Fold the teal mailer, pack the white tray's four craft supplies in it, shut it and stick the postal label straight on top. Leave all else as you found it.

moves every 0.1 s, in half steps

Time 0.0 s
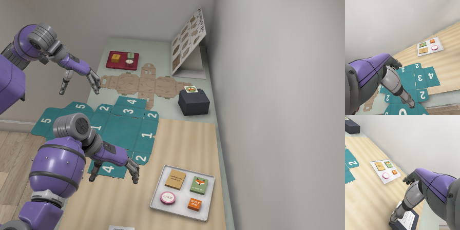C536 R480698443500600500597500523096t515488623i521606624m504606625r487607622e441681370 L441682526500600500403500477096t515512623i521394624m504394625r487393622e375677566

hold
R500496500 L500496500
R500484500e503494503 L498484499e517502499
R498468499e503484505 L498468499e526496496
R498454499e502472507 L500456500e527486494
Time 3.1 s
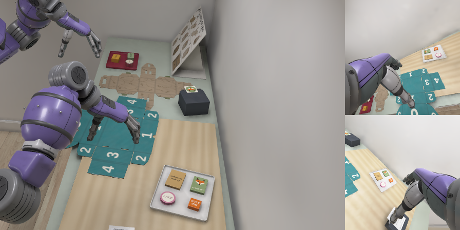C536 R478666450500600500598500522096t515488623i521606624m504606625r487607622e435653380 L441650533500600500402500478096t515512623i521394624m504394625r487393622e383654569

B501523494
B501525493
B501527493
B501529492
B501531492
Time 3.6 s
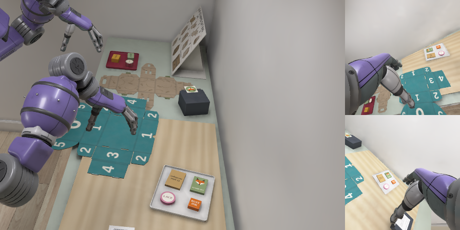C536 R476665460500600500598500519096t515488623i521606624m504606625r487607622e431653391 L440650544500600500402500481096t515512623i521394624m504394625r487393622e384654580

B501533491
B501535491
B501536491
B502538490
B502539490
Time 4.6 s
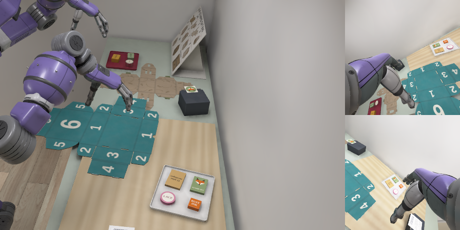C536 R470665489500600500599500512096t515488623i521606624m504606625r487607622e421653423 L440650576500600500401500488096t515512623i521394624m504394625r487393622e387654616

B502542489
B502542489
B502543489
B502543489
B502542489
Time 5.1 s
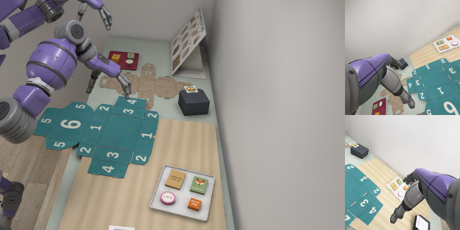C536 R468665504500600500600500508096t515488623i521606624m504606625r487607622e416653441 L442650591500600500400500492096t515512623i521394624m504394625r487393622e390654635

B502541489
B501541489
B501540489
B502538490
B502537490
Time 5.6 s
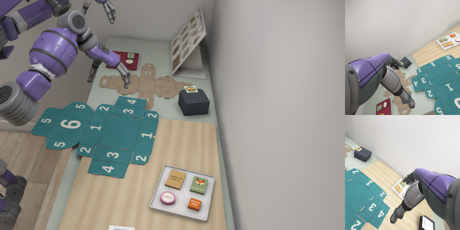C536 R466665521500600500600500504096t515488623i521606624m504606625r487607622e412653459 L443650610500600500400500496096t515512623i521394624m504394625r487393622e393654653

B502536491
B501535491
B501533492
B501532492
B501530492
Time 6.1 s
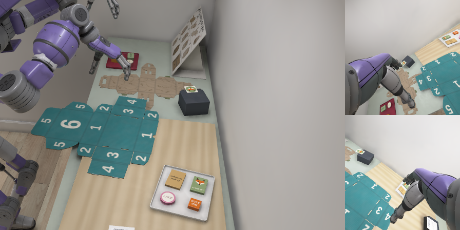C536 R465665534500600500600500501096t515488623i521606624m504606625r487607622e409653474 L445650623500600500400500499096t515512623i521394624m504394625r487393622e396654669

B501528492
B501525493
B501522494
B501520495
B501518495
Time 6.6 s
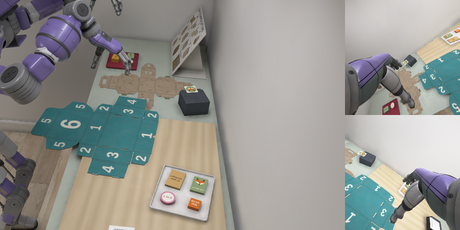C536 R465665542500600500600500499096t515488623i521606624m504606625r487607622e408653484 L447650632500600500400500501096t515512623i521394624m504394625r487393622e399654680

B501516496
B500513497
B500510498
B500508498
B500505498
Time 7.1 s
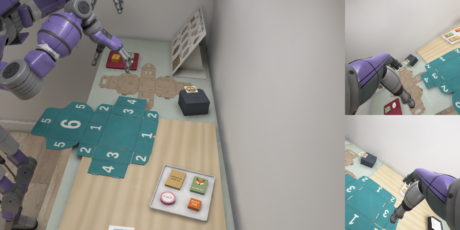C536 R465665547500600500600500498096t515488623i521606624m504606625r487607622e407653490 L448650637500600500400500502096t515512623i521394624m504394625r487393622e401654685

B500503499
hold
hold
hold
Lm500503500
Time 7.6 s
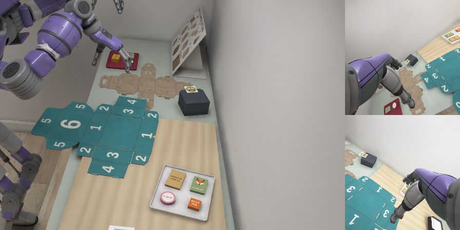C536 R465665547500600500600500498096t515488623i521606624m504606625r487607622e407653490 L448650637500600500400500502096t515512623i521394624m504394625r487393622e401654686

Li498500500m500520498r500513502
Li496500500m500547483r500546492
Li495500500m502555459r502561468
Lm502538455r503548450
Li498500500m502514469r503520459
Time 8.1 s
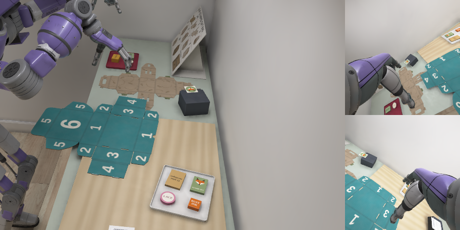C536 R465665547500600500600500498096t515488623i521606624m504606625r487607622e407653491 L448650637500600500400500502071t515512623i516396624m506456582r490460582e401654686

hold
Lm500500496r500501493
Lr500500495
R499502502502500501500 Lr500499496
R498504508506500502500
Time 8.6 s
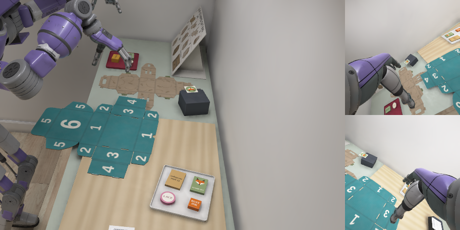C536 R465666548500600501600500498096t515488623i521606624m504606625r487607622e407653490 L448650637500600500400500502072t515512623i515394624m506456574r490460567e401654686

R495510517515500505500
R489516528524498510500e498510493
R484522539535498515500e497514491
R478522550544500520500e497524489
R471518560553504525500e496530486
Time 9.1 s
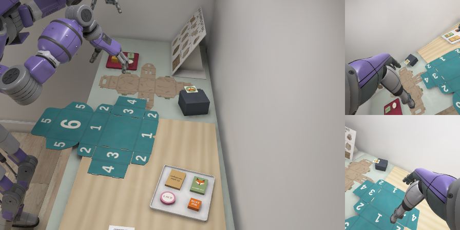C536 R460670558488595528599513500096t515488623i521606624m504606625r487607622e406657489 L448650637500600500400500502072t515512623i515394624m506456574r490460566e401654686

R463514566561506532500e491534481
R455502572571508541500e488538477
R450488573577510549500e489544480
R448468572584514560500e489544482
R452450567589516570500e487546481
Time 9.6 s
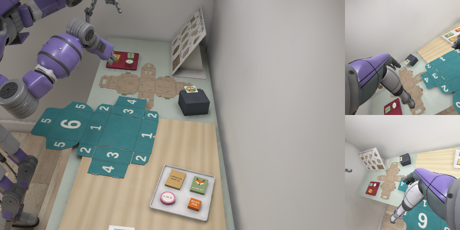C536 R447665578463546580586550511096t515488623i521606624m504606625r487607622e404667484 L448650637500600500400500502072t515512623i515394624m506456574r490460566e401654686

R458430554592516581500e483546480
R472418535592518594500e483548482
R491406514593518606500e482550484
R516410488592518614500e481552486
R542418465591518625500e478552485
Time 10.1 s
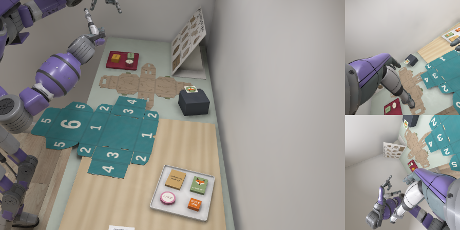C536 R444642584477455586537578551096t515488623i521606624m504606625r487607622e400678480 L448650637500600500400500502072t515512623i515394624m506456574r490460566e401655686

R566440443587514630500e474548483
R583470427584512633500e473546485
R596506419584510635500e473544487
R599544416583508637500
R594580418579506636500
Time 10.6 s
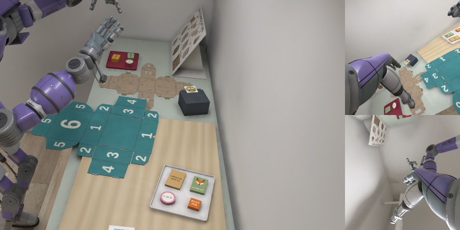C536 R471639562573438529474513596096t515488623i521606624m504606625r487607622e393689477 L448650637500600500400500502072t515512623i515394624m506456574r490460566e401654686

R583612423576506634500
R560632435573506629500
R537646447568508624500
R514652460561510615500e471526491
R497654470554512609500e473526494
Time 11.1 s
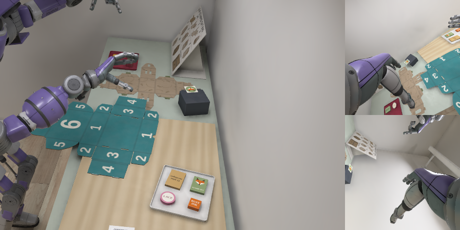C536 R483678547595531511510442581096t515488623i521606624m504606625r487607622e385696473 L448650637500600500400500502072t515512623i515394624m506456574r490460566e401654686

R481654475547514605500e473522494
R467648477539516596500e473516492
R457642478531518589500e475514492
R452624479521516575500e479510493
R455602482514514563500e483508495
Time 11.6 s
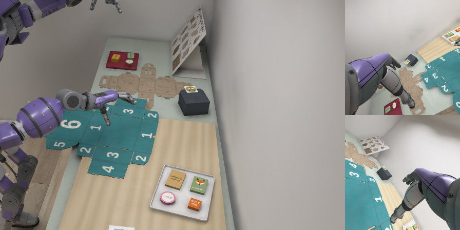C536 R472715542549585517565451558096t515488623i521606624m504606625r487607622e379701471 L448650637500600500400500502072t515512623i515394624m506456574r490460566e401654686

R461582484509512551500e487506496
R468560488507510538500e490504497
R480534492504506522500e494502498
R489518496501502511500
hold
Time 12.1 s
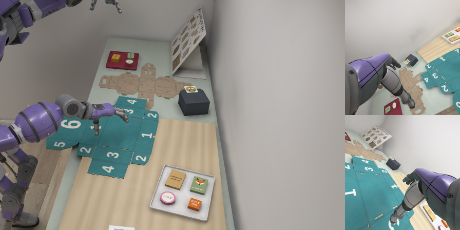C536 R465727539528594519578466552096t515488623i521606624m504606625r487607622e376702471 L448650637500600500400500502072t515512623i515394624m506456574r490460566e401654686

hold
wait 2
R485504500t500503501i500497501m500497500r500497500 L500540481499508496500t500497501i500503501e481512521
R470508501t500508501i500492501m500491500r500491500 L499580464497516491500t500491502i500508502e465524539
R461512503t500506501i500494501m500499500r500494500 L497604455495522488500t500494501i500506501e463538539
R461510503t500512502i500494501m500496500r500494500 L496604453495522488500t500488503i500512503m500500498r500500498
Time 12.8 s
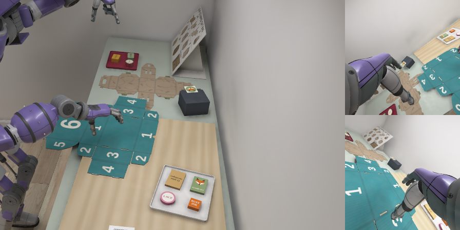C536 R461728540529594519578465552090t515495624i521599626m504601625r488600622e373701469 L448662632505600498401506511061t515505625i515401626m506456574r490460566e396659692

R462514501t500502500i500499500r500498500 L498608453495522488500t500499500i500502500m501500500r500500499
R465512499t500503500i500496500m500495500r500496500 L498604453495522488500t500498499i500503499
R464512501t500500499m500495500 L497602455495522490500t500502498i500497498m500500501r500500501
R462514501t500510501i500495501 L498604453495522490500i500497498
R464514501t501525500i500487501m500492500 L497602455495520488500t500500499i500499500
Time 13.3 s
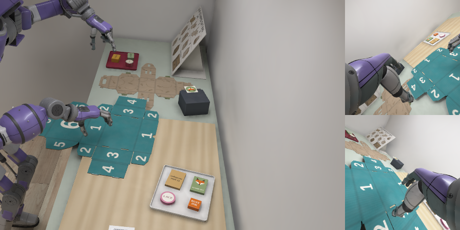C536 R452731540529594519578466552080t515500625i521594626m504596625r488595622e365700465 L448687621513599494405515528057t515502625i515405626m506456574r490460566e392673696

R464512501t500498499i500501499m500499500 L498602453495520488500t500485501i500517501m500500498r500500498
R464512501 L497602455495522488500t500498500i500502500m500501500r499500500
R466514502 L499602456495522488500m500500501
R475520501t500494500 L499602456495522488500m500500501r500500501
R485526500 L500604454495520488500
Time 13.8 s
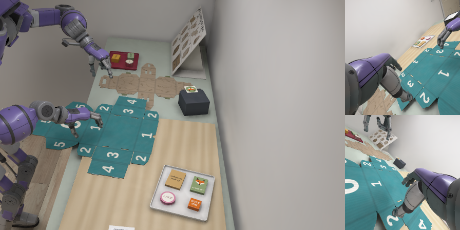C536 R442735540529594519578466552080t515500624i521594625m504594625r488595622e359697463 L448715608523596486415527546054t515500624i515406625m506457575r490460566e389687696

R492530500 L499604456495520488500
R494532500 L499602462495520490500
R494532500 L500598473496514492500e489548488
R494528500 L498590485
R496518501 L498558493501502498500
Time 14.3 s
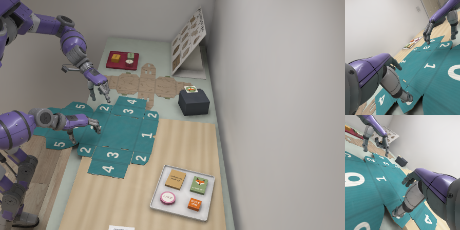C536 R441743540529594519578466552080t515499625i521594625m504594625r488595622e357700463 L448741599527594480424534556055t515501624i515406625m506457574r490460566e387701692

L500522500
R500502500 L502500501
hold
hold
hold
R500514500 L500514500
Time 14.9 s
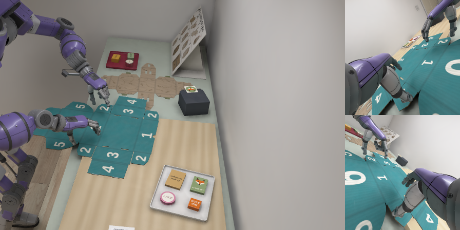C536 R440744540529594519578466552080t515499625i521594625m504594625r488595622e357700464 L448744599528594480425534556055t515501624i515406625m506457574r490460566e387702692

R501528503 L502528501
R501532503 L501532503
R501520503 L503520499
R507510513 L502510486
R509504526 L508504475
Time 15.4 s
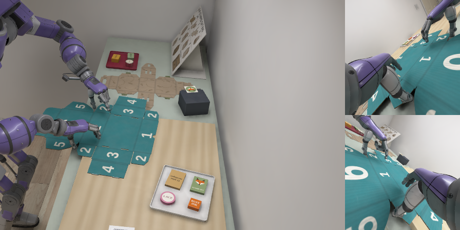C536 R441749541529594519578466552080t515499625i521594625m504594625r488595622e357705466 L448749598528594480425534556055t515501624i515406625m506457574r490460566e386705690

R498500535 L522500490
R482498538 L534500513
R472498544 L542500526
R470500549t501501500 L549500526
R469500559 L562500523
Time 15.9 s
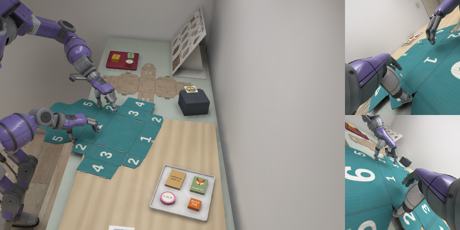C536 R438749550529594519578466552081t514498625i521594625m504594625r488595622e358713471 L455749599527594480425534556056t515502624i515406625m506457574r490460566e389704689

R470500570t501502500 L571500520e528478490
R471500581e516562555 L579500514t501498501e537478482
R476500585 L582500507e542482473
R485500583t502502500 L580502498e544486466
R493500582 L579502489
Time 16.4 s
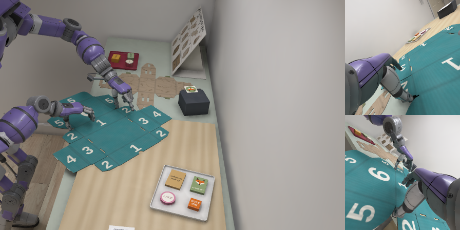C536 R430749569529594519578466552081t514498624i521594625m504594625r488595622e362728485 L474749603527594480425534556055t515501625i515406625m506457574r490460566e399699684

R504500583 L576500478t500498500
R510500583t501502500 L574502471
R516500576 L570500463
R522502570 L564500457
R526500558 L552500455
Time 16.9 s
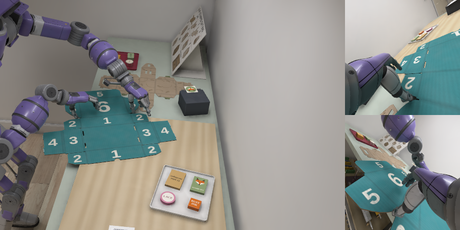C536 R433749591529594518578466552079t516500624i521594625m504594625r488595622e370739505 L494749595527594480425534556054t515500625i515406625m506457574r490460566e411696669

R524500549 L540500460
R528500544t500500501 L536498459t500501500
R528502538e529498536 L532500458t501496501
R522502524t500501501 L521502465t504491502
Rt500504501 Lt508485503
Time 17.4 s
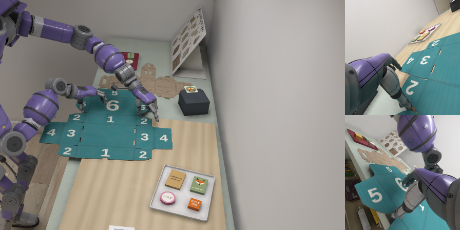C536 R439749602528594518578466552084t515495624i521594625m504594625r488595622e377740516 L502749587526595482424532557068t507515621i515406625m506457574r490460566e417695657

R504502499t500506501 Lt511480504
Rt500508501 Lt513477504
R506498495t500509501 L504496489t514474503
R518474483t500509501 L492472500t515472503
R532450464 L476446516t516472501e483482553
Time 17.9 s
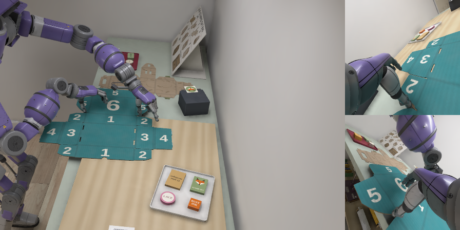C536 R440747601528594518578466552078t515501625i521594625m504594625r488595622e378739516 L501748588526595482424532557058t511504624i515406625m506457574r490460566e417694659

R549450442t500501500 L455442543t513481500e468478582
R564466430t500497499 L432468577t498506500
R581478435t500496499 L414480580t493514501
R594484447 L404484567t493513500
R605490466 L392492544
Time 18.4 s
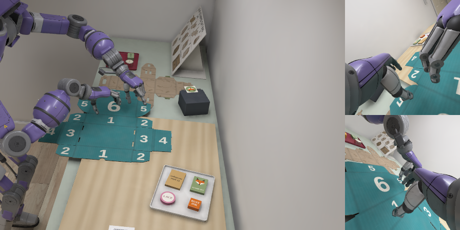C536 R458739586528594519578466552079t515500624i521594625m504594625r488595622e387730506 L484738602528594480425534556052t517498625i515406625m506457574r490460566e404691681

R609494486 L385494527
R610498503 L381498513
R611502514 L381502505e438504546
R602506530 L386508490e451508531
R591512543 L393512473e468518515
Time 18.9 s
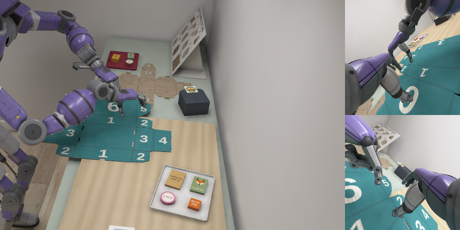C536 R486738587528594519578466552080t515500624i521594625m504594625r488595622e401721515 L456738605528594480425535556055t515501624i515406625m506457574r490460566e388693694

R575520555 L409518455499500502500e489534496
R566520564 L419520443e502544480
R560520569 L430520436e510550468
R555522567 L435522438e514552462
R533516544 L460514460
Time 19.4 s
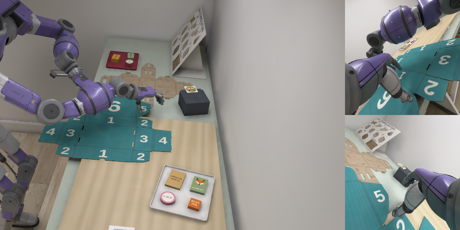C536 R502742600528594519578466552080t515500624i521594625m504594625r488595622e411712536 L437742592528594480424534556055t515501624i515406625m506457574r490460566e388705689

hold
hold
R499500502 L500500500
hold
hold
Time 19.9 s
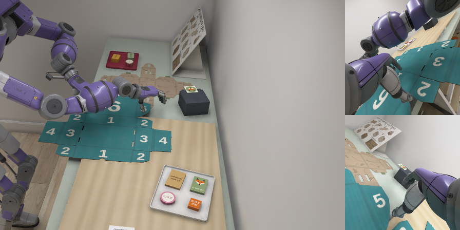C536 R505744604529594519578466552080t515500624i521594625m504594625r488595622e412711539 L433744589527594480424534556055t515501624i515406625m506457574r490460566e389706688

hold
hold
R503514490 L504514501
R508526481 L508528502
R506530481 L506530502
R501522490 L504522499
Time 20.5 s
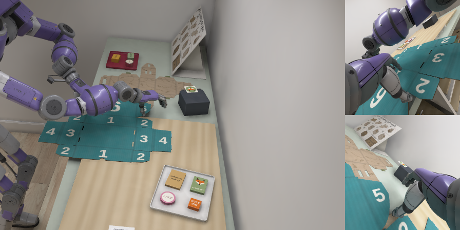C536 R506748601529594519578466552080t515500624i521594625m504594625r488595622e412712538 L434748589527594480424534556055t515501624i515406625m506457574r490460566e388708687

R485512493 L514510494
R478506491 L525504493
R489504482 L533500508
R510504476t500497500 L532500527
R521504467t499495500 L532500539
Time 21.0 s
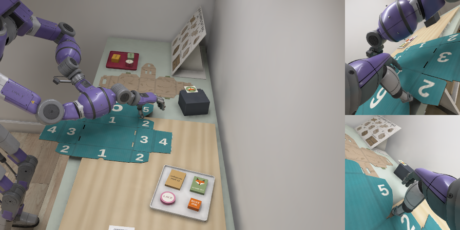C536 R504749599529594519578466552077t518502624i521594625m504594625r488595622e410714535 L440749591527594480424534556055t516501624i515406625m506457574r490460566e388707687

R521504460t497495500 L535500542
R515506446 L538500541
R508506435t495495499 L538500539t499500500
R498506424t494495499 L539500531
R489506415 L543500524t499500501e509478505
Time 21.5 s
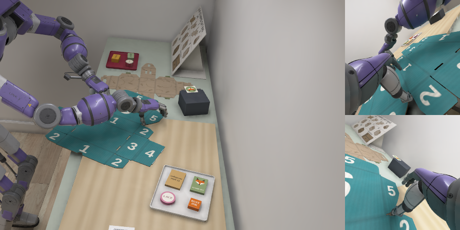C536 R506748584529594519578466552079t517501625i521594625m504594625r488595622e410714527 L450749601527594480424534556055t515501624i515406625m506457574r490460566e386701692

R478506407t494494499e475512419 L548500515t499500501
R472506401 L555500506t499500500
R468506400t495494499 L557500491
R467506398 L565500480
R469508398 L573500473
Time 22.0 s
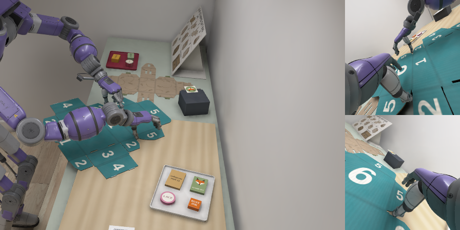C536 R499748560529594519578465552080t514500625i521594625m504594625r488595622e402716507 L465749601527594480424534556055t515501624i515406625m506457574r490460566e393699688

R472508401 L582500465
R480508408t498494498 L590500459t500499500
R490508417 L593500456e563488432
R498508426 L596500454e563482425
R506506435 L596500454t500498500e558480420
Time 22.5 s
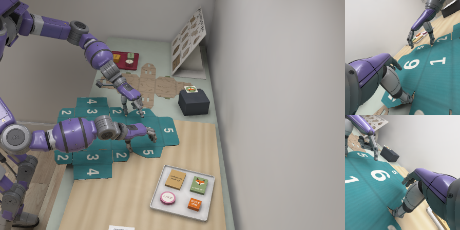C536 R496748540529594519578466552080t515499624i521594625m504594625r488595622e395715494 L488749590527594480424533556061t513507623i515406625m506457574r490460566e409696672

R513506443 L593502456e554478414
R519506452 L588502454t503490502
R516506467t497496499 L562502463t507485503
L529500473t510479504
Rt497498499 Lt513473505
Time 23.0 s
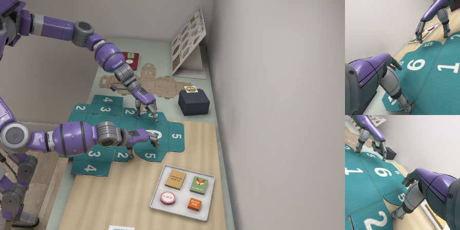C536 R498748532529594519578466552083t515496623i521594625m504594625r488595622e396713493 L501749586526595482424531557071t506517620i515406625m506457574r490460566e418690657

Rt497499500 Lt515470504
Rt498500500 Lt516467503
Lt517465502
Rt498501500 Lt517466502
Lt518467501
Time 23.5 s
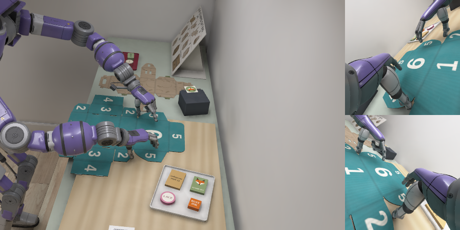C536 R498748532529594519578466552082t514497624i521594625m504594625r488595622e395713493 L501749588525595484424530557066t508512622i515406625m506457574r490460566e418690658

Rt499501500 Lt518467501
R505504497t499502500 L509486478t519466501
R508498502 L507456490t520465501
R510490507t499502501 L506430508t520466500
R509482511 L498436546t503494500
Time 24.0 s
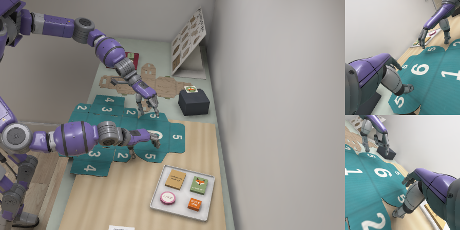C536 R500747532528594519579466552081t514499624i521594625m504594625r488595622e396712493 L502740587527594481425533557034t528480623i515406625m506457574r490460566e418687660

R503480516t501501500 L492470558t491516501
R505480518 L494520538t489519501
R505488512t501500500 L497550510t492513500
L499538497
hold
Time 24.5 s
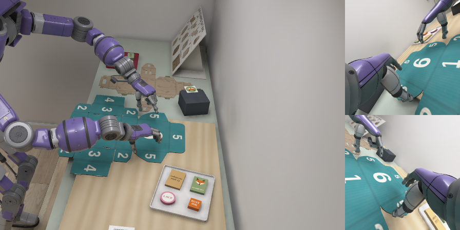C536 R501744535529594519578466552080t514499624i521594625m504594625r488595622e398711494 L501744594527594480424534556054t515501625i515406625m506457574r490460566e415688666

hold
hold
R501514498 L505516497
R499528496 L508530496
R499530496 L506530495e507508485
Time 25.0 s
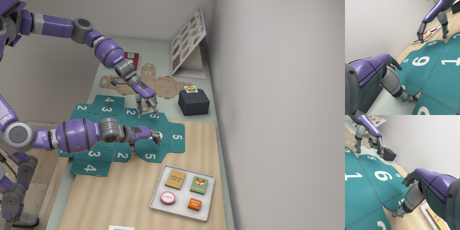C536 R500747535529594519578466552080t515499624i521594625m504594625r488595622e397712494 L501747594527594480424534556055t515501625i515406625m506457574r490460566e416689664

R500520500 L503520497
R495510515 L496510486
R488508526 L486504477
R469508524t503501500 L473502479
R453508510t506501500 L457502489
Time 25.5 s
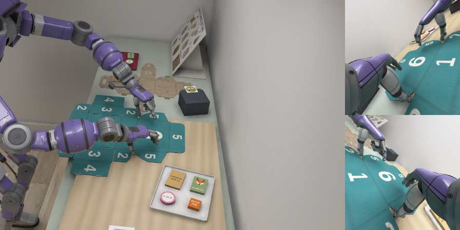C536 R497749539529594518578466552078t511502624i521594625m504594625r488595622e396714494 L498749591528594480424534556053t510499624i515406625m506457574r490460566e415692663

R439506496t507499500 L443502489
R440506485t507496500e451502455 L445500483t507502500
R465506477t505495500 L470502474t509502500
R500506473t503494500 L506502468t513501500
R548506475t501493500 L549502465t516499501
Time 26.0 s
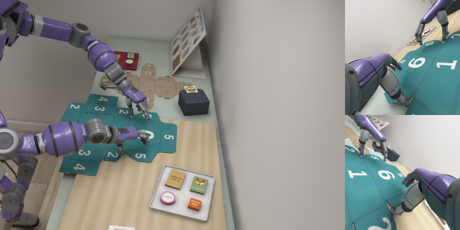C536 R489749535529594519578465552076t521503625i521594625m504594625r488595622e388714486 L491749588528594481425534556060t504506622i515406625m506457574r490460566e412696666

R578506478t497492499 L577502469t520494502
R565508485t494496499 L569502473t519487503
Rt493500500 Lt517478504
Rt492503500 Lt517473504
R504508495t491504501 Lt516468503
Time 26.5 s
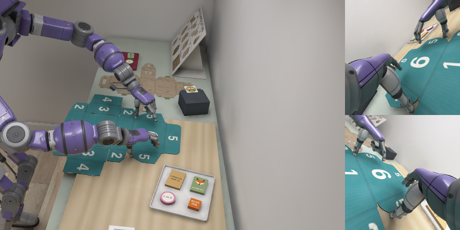C536 R499748533528594519579466552085t519495624i521594625m504594625r488595622e396712493 L500749587525595483424530557072t512518620i515406625m506457574r490460566e418691658

Rt492504500 Lt516466502
Rt493505500 Lt516466502
Rt494505500
Rt495505500 L518498470t515467501
Rt496504501 Lt516466501
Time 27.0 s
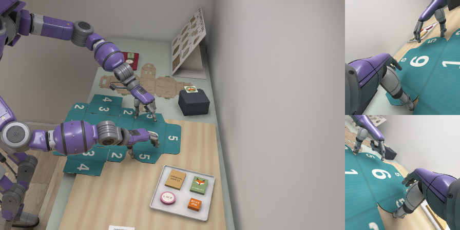C536 R499748533528594519578466552081t512499624i521594625m504594625r488595622e396712493 L500749588524596484424529558069t513515622i515406625m506457574r490460566e418690658

Rt498504501
Lt515465501
Rt499503500
Rt500503500 Lt515464501
Lt515462501
R501504496t501503500 L514480475t515461501
